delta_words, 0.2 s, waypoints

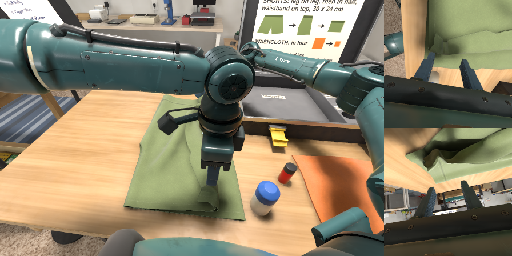R 28 315 562, -76 64 10, -13 -1 -99, 50. L 44 305 210, 0 100 0, 13 0 99, 50. Base. Head -20 42. Camera 1183, 0 67 74, 100 0 0

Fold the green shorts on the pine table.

R right 12 up 27 near 2 tipright 3 L right 3 up 28 tipaway 0 B500500500 E501500
